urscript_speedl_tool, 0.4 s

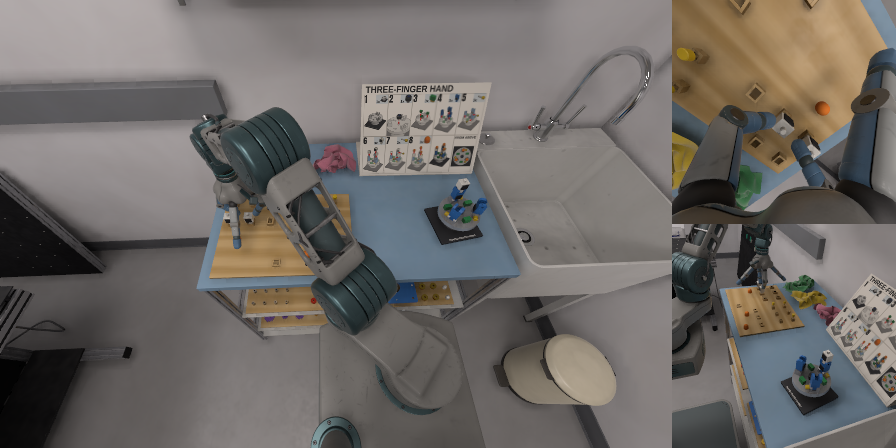R -275 657 479, 0 100 0, -100 0 -3, 37, tips 0 -28 157, 124 0 138, 0 28 158, -124 0 138. Base. Head -2 57. Camera 731, 0 83 55, 100 0 0

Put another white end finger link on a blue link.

speedl(in_tool([-0.001, -0.004, 0.043, 0.00, -0.01, 0.00]), a=5)
rq_move(197)
set_thumb([0.000, 0.000, 0.000])
set_index([0.000, 0.000, 0.000])
set_middle([0.000, 0.000, 0.000])
set_ring([0.000, 0.000, 0.000])
set_base([0.000, 0.000, 0.000])
set_head([0.00, 0.00])
